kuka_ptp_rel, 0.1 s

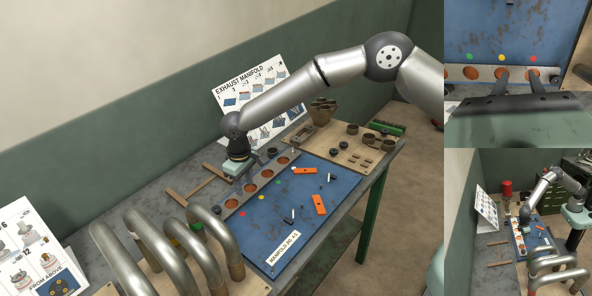R joints -10 51 28 74 -25 61 33, 609 275 75, 0 0 -100, -14 99 0, 45. Torso joints 536. Base. Camera 133 662 675, 67 -47 -58, -66 -74 -16

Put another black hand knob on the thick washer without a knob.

PTP_REL {A1 2.57, A2 -1.81, A3 0.15, A4 3.48, A5 0.43, A6 -1.51, A7 -1.88}
